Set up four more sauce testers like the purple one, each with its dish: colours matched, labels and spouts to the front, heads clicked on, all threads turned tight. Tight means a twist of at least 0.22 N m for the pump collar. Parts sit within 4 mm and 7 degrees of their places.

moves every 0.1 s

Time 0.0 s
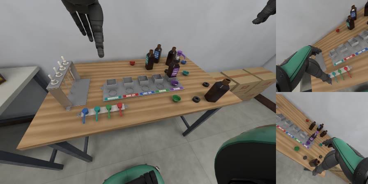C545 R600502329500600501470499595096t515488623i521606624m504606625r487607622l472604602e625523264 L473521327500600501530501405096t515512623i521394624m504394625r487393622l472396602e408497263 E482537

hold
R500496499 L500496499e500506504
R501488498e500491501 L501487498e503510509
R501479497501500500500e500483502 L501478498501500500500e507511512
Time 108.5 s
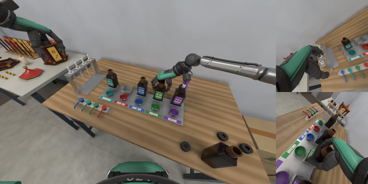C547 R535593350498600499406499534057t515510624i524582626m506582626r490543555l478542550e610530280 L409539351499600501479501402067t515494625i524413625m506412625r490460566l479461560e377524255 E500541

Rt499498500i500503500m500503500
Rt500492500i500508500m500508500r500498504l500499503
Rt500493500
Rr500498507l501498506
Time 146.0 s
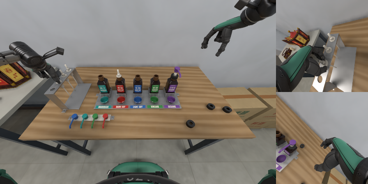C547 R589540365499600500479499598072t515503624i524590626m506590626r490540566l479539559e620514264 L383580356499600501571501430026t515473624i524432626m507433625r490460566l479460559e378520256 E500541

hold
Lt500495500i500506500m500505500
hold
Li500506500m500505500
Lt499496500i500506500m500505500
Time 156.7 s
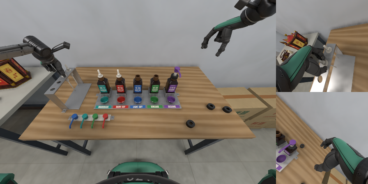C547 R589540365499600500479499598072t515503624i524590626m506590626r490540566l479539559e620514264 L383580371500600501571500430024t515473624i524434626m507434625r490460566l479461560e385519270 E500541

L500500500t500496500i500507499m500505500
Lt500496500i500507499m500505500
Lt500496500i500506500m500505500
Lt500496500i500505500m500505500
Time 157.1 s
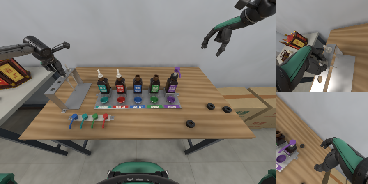C547 R589540365499600500479499598072t515503624i524590626m506590626r490540566l479539559e620514264 L383580371500600501571500430011t515468624i524443626m507441625r490460566l479461560e385519270 E500541

Lt500501500i499499500m500506500
Lt500498499i499503499m500501499
Lt500493498i499505498m499502498r500500499l500499499
Lr500500497l501500497
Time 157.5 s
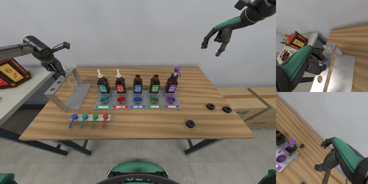C547 R589540365499600500479499598072t515503624i524590626m506590626r490540566l479539559e620514264 L383580371500600501571500430009t515468624i524444626m506443625r490460565l479461559e385519270 E500541

Lt500494499i499504499l501500497
Lr500500497l500500497
L500495500t501495499r500500497
L500488500l500499498
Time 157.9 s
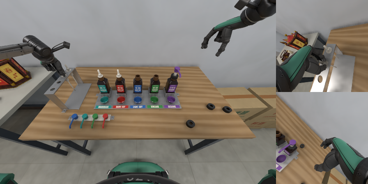C547 R589540365499600500479499598072t515503624i524590626m506590626r490540566l479539559e620514264 L383579371500600501571500430009t515467624i524444626m506442625r491460561l479461556e385519270 E500541

L500477500r499499498e500491499
L500465500t501494498l500499499e502487499
L500453500r500499498l500499499e502485499
L500447500i499505498e503485500
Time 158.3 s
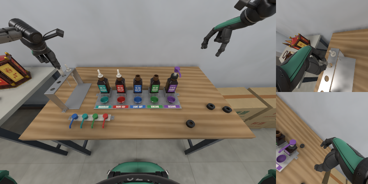C547 R589540365499600500479500598072t515503624i524590626m506590626r490540566l479539559e620514264 L383564371500600501571500430009t515467624i524444626m506443625r490459559l478459554e385515269 E500541

L500442500
L500441500
L505444499500501501500l500500499
L514446500500504501500
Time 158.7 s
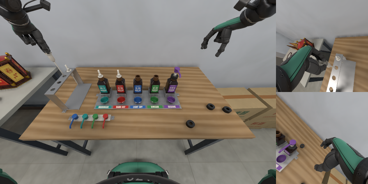C547 R589541366499600500479499598072t515503624i524590626m506590626r490540566l479539559e620514264 L384541371500600501571501429009t515467624i524444626m506443625r490459559l478459553e387509270 E500541

L526454499500508500500e509482504
L539464499500512500500t501493498m500503499r499499499e508484502
L549474497500515500500e507487502
L555481497500517500500
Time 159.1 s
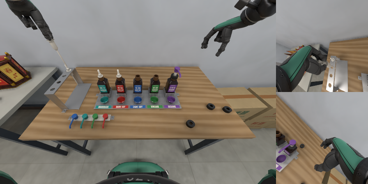C547 R589540365499600500479499598072t515503624i524590626m506590626r490540566l479539559e620514264 L401527370500600501557501418008t515467624i524444626m506443625r490458558l478459553e390502271 E500541

L556488497499517500500
L557492497499518500500
L557495497500518500500e508494506
L557496497500518499500e510493508
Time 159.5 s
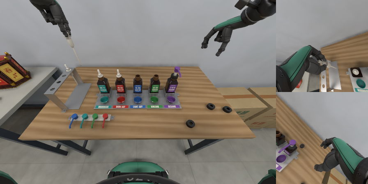C547 R589540365499600500479499598072t515503624i524590626m506590626r490540566l479539559e620514264 L424523369499600501534501406008t515467624i524444626m506443625r489458558l478459553e394500273 E500541

L557497497500518499500e511494509
L557499497500518500500e513495511
L557500497500518500500e514496512
L557501497500517499500e516496513
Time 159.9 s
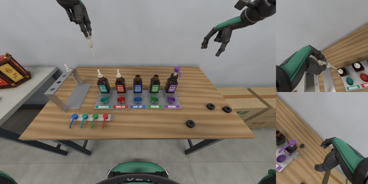C547 R589540365499600500479499598072t515503624i524590626m506590626r490540566l479539559e620514264 L448523368499600501509501400008t515467624i524444626m506443625r489458558l478459553e399498277 E500541

L557502497500517499500e518496514
L557503497500518500500e520497515
L557502497500518500500
L557503497500518499500
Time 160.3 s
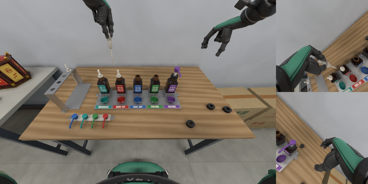C547 R589540365499600500479499598072t515503624i524590626m506590626r490540566l479539559e620514264 L471524367499600501485501401008t515467624i524444626m506443625r489458558l478459553e407496284 E500541

L557504497500518499500
L557505497500518500500e528500516
L557505497500518500500e530500515
L557506496500518499500e532502515
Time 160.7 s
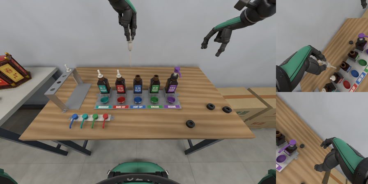C547 R589541365499600500479499598072t515503624i524590626m506590626r490540566l479539559e620514264 L495527366499600501460500408008t515467624i524444626m506443625r489458558l478459553e419497291 E500541

L557507496500517499500e534505515
L557508497501517500500e535507513
L555509497501517500500e538508513
L552513497500516499500e536512511
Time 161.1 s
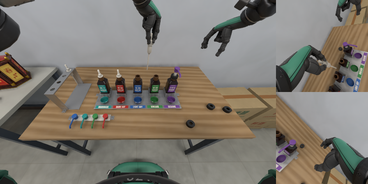C547 R589540365499600500479499598072t515503624i524590626m506590626r490540566l479539559e620514264 L518530365499600501439501421008t515467624i524444626m506443625r489458558l478459553e434499296 E500541

L542514497500513499500e531511509
L528515498500509499500
L514511499501505500500
L505506500
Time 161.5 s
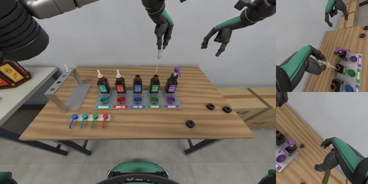C547 R589541365499600500479499598072t515503624i524590626m506590626r490540566l479539559e620514264 L528535364499600502430501429008t515467624i524444626m506443625r489458558l478459553e443503299 E500541

L501502500
L500501499500500499500
Lt500493498r500500499l501500499
L500499500
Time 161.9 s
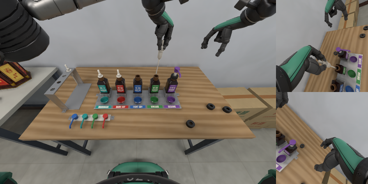C547 R589541365499600500479499598072t515503624i524590626m506590626r490540566l479539559e620514264 L529536364500600502430501429008t515467624i524444626m506443625r490458557l478459552e443504299 E500541

hold
hold
L499501501499500499500
L499503502499500498500
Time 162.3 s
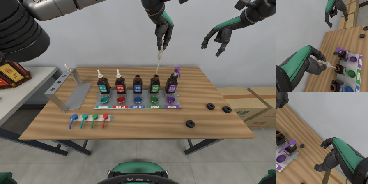C547 R589541365499600500479499598072t515503624i524590626m506590626r490540566l479539559e620514264 L529536365501600501430501429008t514467624i524444625m506443625r490458557l479459552e443504299 E500541

L499511502499500498500
L499520501
L499533500
L500541500e493513503
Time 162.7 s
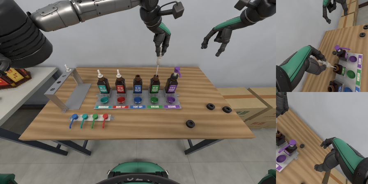C547 R589541365499600500479499598072t515503624i524590626m506590626r490540566l479539559e620514264 L528546365502600500430502429008t514467624i524444625m506443625r490458557l479459552e441508301 E500541

L500546499
L500544499
L500538499
L500529499
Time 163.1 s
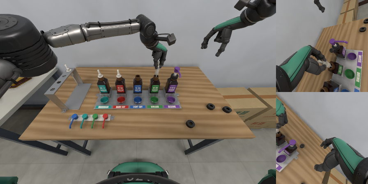C547 R589541365499600500479499598072t515503624i524590626m506590626r490540566l479539559e620514264 L529563365502600500430502429008t514467624i524444625m506443625r490458557l479459552e439514302 E500541

L500525499
L500524499
L500521500t501495499i499504499m500501500r500500501l500500501e501505501
L500518500e500503500
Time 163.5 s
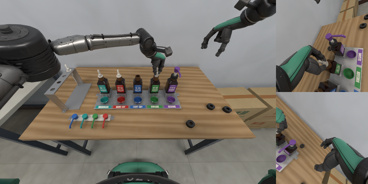C547 R589540365499600500479499598072t515503624i524590626m506590626r490540566l479539559e620514264 L529573365502600500430502429009t514467624i524444626m506443625r490458558l478459552e439518302 E500541

L500511500r500500502l500500502e500502500
L500505499e499504500
Le499503500
hold
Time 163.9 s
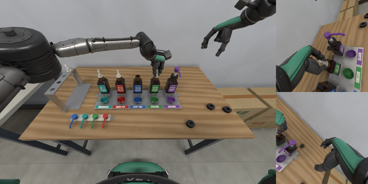C547 R589540365499600500479499598072t515503624i524590626m506590626r490540566l479539559e620514264 L529575365502600500430502429009t514468624i524444626m506442626r490458559l478459554e439520303 E500541

hold
Lt501494499m500502499
hold
hold
Lt501498499i500502499m500501499
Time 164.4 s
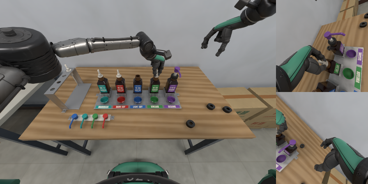C547 R589540365499600500479499598072t515503624i524590626m506590626r490540566l479539559e620514264 L529575365502600500430502429009t514467624i524444626m506442625r490458559l478459554e439520303 E500541

Lt500501500i500499500m500499500
Lt500501500
Lt500502500i500498500m500498500
Lt500502500i500498500m500497500
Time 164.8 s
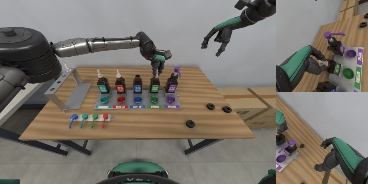C547 R589540365499600500479499598072t515503624i524590626m506590626r490540566l479539559e620514264 L529575365502600500430502429012t514469624i524443626m506441625r490458559l478459554e439520303 E500541

Lt500504500i500496500m500496500
Lt501507500i500489500m500491500r500501503l500501502
Lt501505500m500493500r500502503l501501504
Lt501502500r500502504
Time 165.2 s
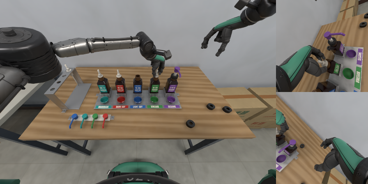C547 R589540365499600500479499598072t515503624i524590626m506590626r490540566l479539559e620514264 L529575365502600500430502429027t515475624i524433626m506433625r490459562l478460556e439520303 E500541

Lr500501503l501501503
Ll500500502
Lr500500502l500500501
L500493500
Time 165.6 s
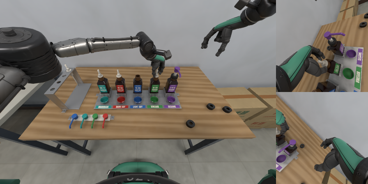C547 R589540365499600500479499598072t515503624i524590626m506590626r490540566l479539559e620514264 L529575365502600500430502429028t515475624i524431626m506432625r490460565l478461559e439520303 E500541

L500483500
L497469501500499500500
L492457501500498500500e495479496
L477458503500494500500e484479494
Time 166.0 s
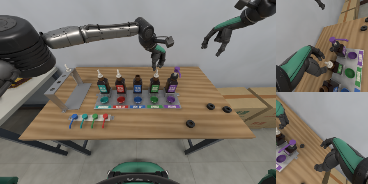C547 R589541365499600500479499598072t515503624i524590626m506590626r490540566l479539559e620514264 L526561366502600501431502427028t515475624i524431626m506432625r490460566l478461559e438515302 E500541

L460467506500490500500e473480492
L447480508500487500500
L443488509499485500500
L442492509499485500500
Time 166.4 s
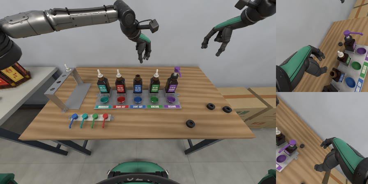C547 R589540365499600500479499598072t515503624i524590626m506590626r490540566l479539559e620514264 L506553369503600501447502415028t515475624i524431626m506432625r490460566l478461559e425509298 E500541

L442496509500485501500e467495486
L442498508500485501500e468495484
L442499508500485501500e471496484
L441500509499485501500
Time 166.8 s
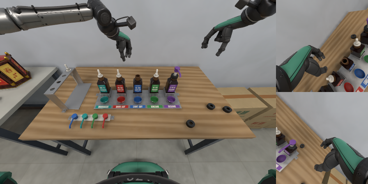C547 R589540365499600500479499598072t515503624i524590626m506590626r490540566l479539559e620514264 L481552372502600501466502406028t515475624i524431626m506432625r490460566l478461559e411507291 E500541

L442501509499485500500
L442502509500485500500
L442503509500485501500e479503485
L442503509500485501500e482502486
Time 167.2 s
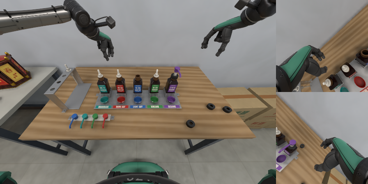C547 R589540365499600500479499598072t515503624i524590626m506590626r490540566l479539559e620514264 L457554376502600501486501401028t515475624i524431626m506432625r490460566l478461559e401509285 E500541

L442503508500485501500e484502487
L442504508500485501500e485505488
L442504509500485500500e487505489
L442505509499485500500e490504491
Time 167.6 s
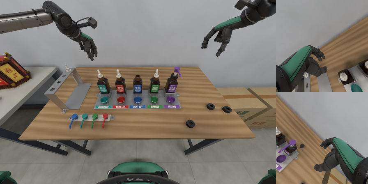C547 R589540365499600500479499598072t515503624i524590626m506590626r490540566l479539559e620514264 L434555379502600501508501400028t515475624i524431626m506432625r490460566l478461559e395511280 E500541

L442505509499485501500e492504492
L443506509500485501500e494504495
L442508508500485501500e495506497
L443507508500485500500e497505499
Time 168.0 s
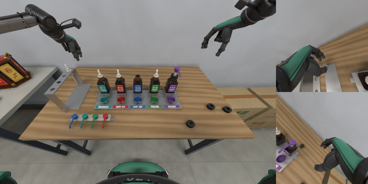C547 R589540365499600500479499598072t515503624i524590626m506590626r490540566l479539559e620514264 L410558383501600501529500404028t515475624i524431626m506432625r490460566l478461559e392512277 E500541

L443510508500485500500e499506501
L445510509500486501500e502505504
L448515508500487501500e504507506
L460515506500489501500
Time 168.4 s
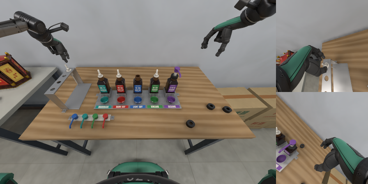C547 R589540365499600500479499598072t515503624i524590626m506590626r490540566l479539559e620514264 L388563386501600500547500412028t515475624i524431626m506432625r490460566l478461559e393515279 E500541

L474516504500493501500
L488511502
L495505501501499500500
L499500500
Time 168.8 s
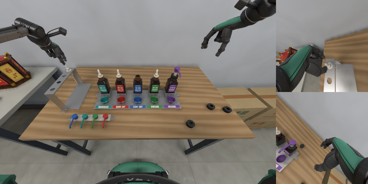C547 R589540365499600500479499598072t515503624i524590626m506590626r490540566l479539559e620514264 L382567387501600501551500414028t515475624i524431626m506432625r490460566l478461559e393517280 E500541

hold
hold
L500506499500500501500t500499500i499502500m500501500
L500513498
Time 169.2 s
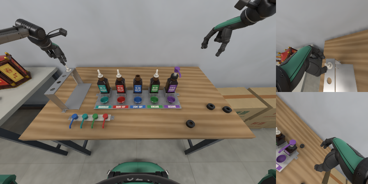C547 R589540365499600500479499598072t515503624i524590626m506590626r490540566l479539559e620514264 L382569387500600501551501414027t515475624i524432626m506432625r490460566l478461559e393518280 E500541

L500522498500500501500t500499500
L500525498
L501523499
L501517500
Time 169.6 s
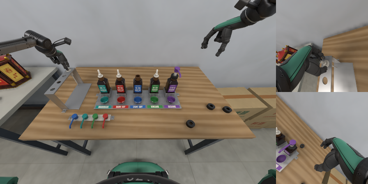C547 R589540365499600500479499598072t515503624i524590626m506590626r490540566l479539559e620514264 L383578386500600501551501414026t515474624i523433626m506433625r490460566l478461559e393521280 E500541

L501509500
L500504500
hold
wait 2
Lt500495500i500506500m500505500
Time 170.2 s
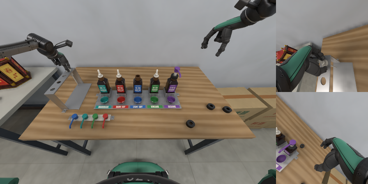C547 R589540365499600500479499598072t515503624i524590626m506590626r490540566l479539559e620514264 L383580386500600501551501414026t515474624i523433626m506433625r490460566l478461559e393522280 E500541

hold
Lt500495500i500507500m500505500
Lt500496500i500507500m500505500
Lt500496500i500507500m500505500
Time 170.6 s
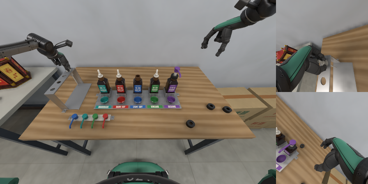C547 R589540365499600500479499598072t515503624i524590626m506590626r490540566l479539559e620514264 L383580386500600501551501414013t515468625i523441626m506439625r490460566l478461559e393522280 E500541

Lt499500500i500502499m500505500
Lt500501500m500505500
Lt500497499i500503499m500501499
Lt501492498i500506499m500501498r500499499
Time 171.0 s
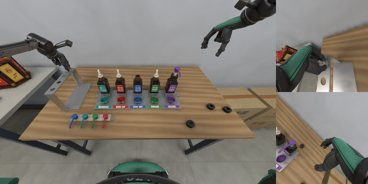C547 R589540365499600500479499598072t515503624i524590626m506590626r490540566l479539559e620514264 L382580386500600501551501414011t515469625i524443625m506443626r490460566l478461559e393522280 E500541

Lr500500497l500500498
Li499504499m500502499
Lr500500497l501500497
L500496499
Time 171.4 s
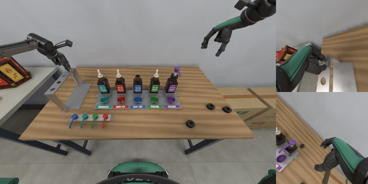C547 R589540365499600500479499598072t515503624i524590626m506590626r490540566l479539559e620514264 L383580386500600501551501414009t515467624i524445626m506442625r490460563l478461557e393522280 E500541

L500489500r500499498l501499498
L500477500e501488500
L500465500e501486498
L500454499e501484498
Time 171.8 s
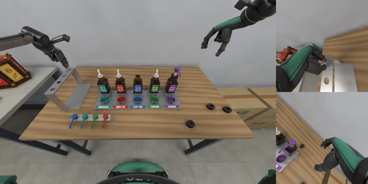C547 R589540365499600500479499598072t515503624i524590626m506590626r490540566l479539559e620514264 L383572386500600501551501414009t515467624i524444626m506442625r490459561l479460555e393518279 E500541

L500447500e504484501
L500444501e507482502
L500442501e510480504
L506445499500501501500
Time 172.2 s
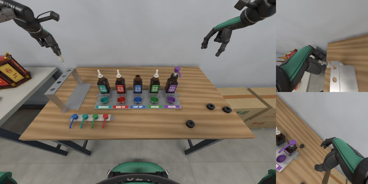C547 R589540365499600500479499598072t515503624i524590626m506590626r490540566l479539559e620514264 L383550386500600501551501414009t515467624i524444626m506442625r490459561l479460555e395511280 E500541

L516449497500505501500
L530457495500509500500i499505498m500503499r500499499l500500499
L541468492499513500500
L550478490499516500500
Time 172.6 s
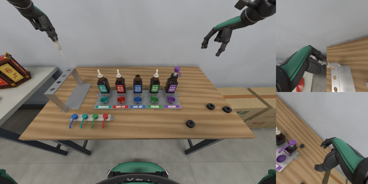C547 R589540365499600500479499598072t515503624i524590626m506590626r490540566l479539559e620514264 L393532384499600501541501409008t515467624i524445626m506443625r490459560l479459554e397505280 E500541

L553484489500517500500e497492493
L554488489500518500500t502492498r500500499e499491495
L555490490500518499500l500500499
L556493490499518499500t502491498m500503499r500499498
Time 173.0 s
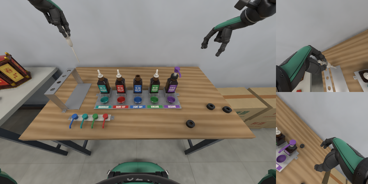C547 R589540365499600500479499598072t515503624i524590626m506590626r490540566l479539559e620514264 L415526380499600501517502401008t515467624i524445626m506443625r490459559l479459554e396502278 E500541

L556494489499518500500l500499499
L555495489500518500500t502493498
L555495489500518499500e508495505
L556496489500518499500r500500501l501501500e511493507
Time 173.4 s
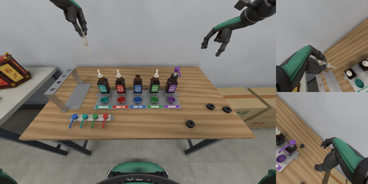C547 R589540365499600500479500598072t515503624i524590626m506590626r490540566l479539559e620514264 L438524376499600501491501400008t515467624i524445626m506443625r490458558l478459553e399501279 E500541

L556496489500518500500m500502499l501501501
L556498490500518500500t501494499
L555500490499517499500
L555501489499517499500e518497512
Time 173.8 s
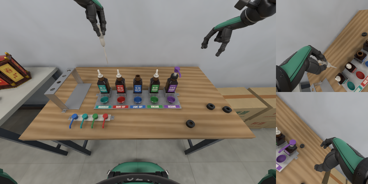C547 R589540365499600500479499598072t515503624i524590626m506590626r490540566l479539559e620514264 L461523372499600501467501406009t515467625i524445626m506443625r490458559l479460554e405500284 E500541

L555502489500518500500
L556503489500518500500
L555507489500518499500
L552513490500517499500e522504514
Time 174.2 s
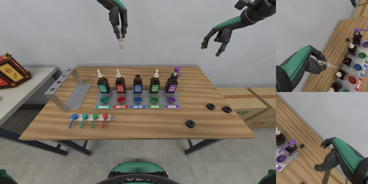C547 R589540365499600500479499598072t515503624i524590626m506590626r490540566l479539559e620514264 L484525367499600501444500417009t515467625i524445626m506443625r490458559l479460554e413500290 E500541

L547519491500515500500e519505511
L536522493500511500500
L522520495500507499500
L509516497
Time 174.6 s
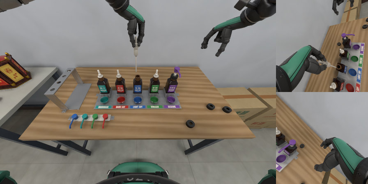C547 R589541365499600500479499598072t515503624i524590626m506590626r490540566l479539559e620514264 L499534365499600501431500428009t515467625i524445626m506443625r490458559l479460554e420503294 E500541

L502508499500501499500
hold
L500500500
hold
hold
